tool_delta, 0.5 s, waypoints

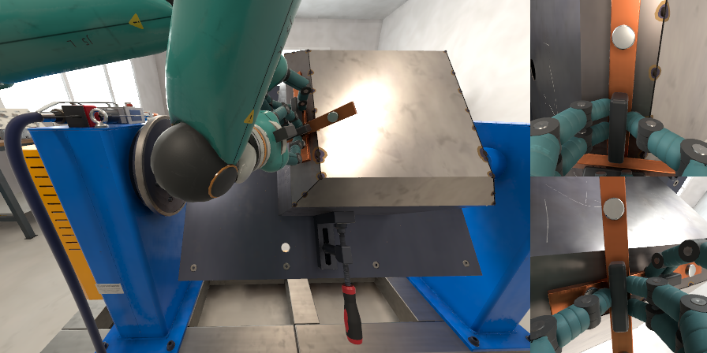R 58 40 357, 51 -1 86, -37 -91 20, 8, tips 0 -12 144, 12 12 145, -12 13 146. L 64 -9 402, 65 45 62, 76 -39 -51, 8, tips 0 13 145, 12 -12 147, -12 -12 147. Base. Head 0 20. Camera 1063, 0 34 94, 100 0 0

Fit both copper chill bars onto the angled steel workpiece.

R498498505500500500492t500521490i500482492m500480491 L501501498500500500520t500511497i500490498m500490498 B500500500
